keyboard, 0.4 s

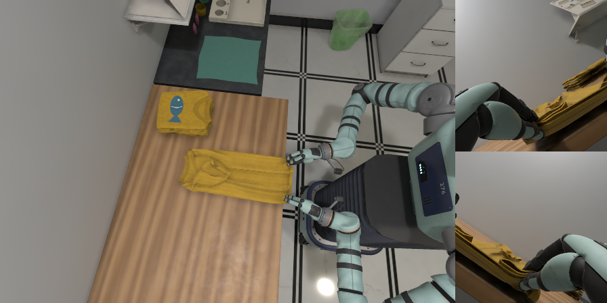R 242 871 281, -70 67 -25, -71 -70 9, 0, tips 11 38 105, 17 49 106, 4 49 105. L 224 870 148, -61 67 43, 70 71 -10, 0, tips 11 -37 105, 16 -49 107, 4 -50 105. Base. Camera 901, 0 93 36, 100 0 0

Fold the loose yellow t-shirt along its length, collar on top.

R> d3 r15 k2 l9 L> d3 r15 k1 l10 x1 thumb 1 -3 -3 index -1 3 -2 middle 0 1 0
